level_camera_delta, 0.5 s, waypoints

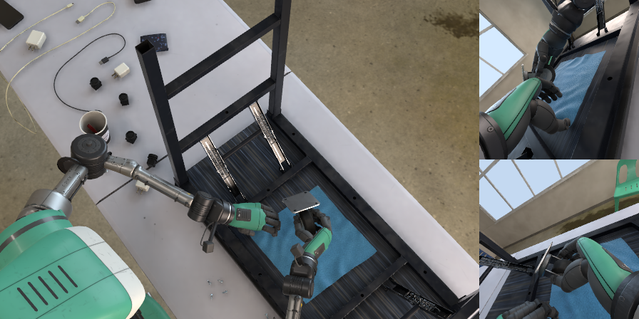R 157 1490 508, -31 43 85, 94 0 35, 32, tips 12 22 124, 18 69 125, 2 69 125, -14 69 121, -28 64 109. L 41 1558 482, 34 94 -1, -94 34 6, 50, tips 15 -14 124, 21 -79 125, 4 -79 125, -13 -80 121, -28 -82 109. Camera 2340, -1 91 41, 100 2 0

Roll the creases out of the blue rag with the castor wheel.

R498525565503505501485t504548478i502472489m501485494r501494499l500499500 L500503500500500500504t500505500i500499500m500500500l500500500
